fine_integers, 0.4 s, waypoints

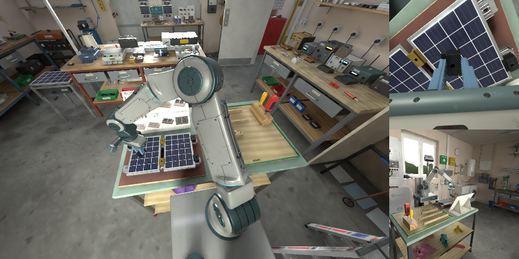R 386 352 171, 0 -2 -100, 51 86 -1, 22. Base. Camera 0 137 738, 64 -11 -76, -17 -99 0
38607,35200,17057,8253,30290,-241,2222,0,0,0

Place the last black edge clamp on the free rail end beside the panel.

36420,44470,15856,1132,31440,-151,35,-25,0,-2
